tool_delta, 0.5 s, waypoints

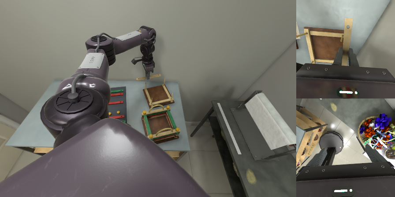R 474 282 -130, 0 100 0, 64 0 -77, 110. L -5 559 632, 0 100 0, -28 0 96, 16. Base. Head 50 52. Camera 695, 0 79 61, 100 0 0

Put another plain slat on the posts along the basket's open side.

R496499499500500500500 L503500499500500500484 B541465501 E499500
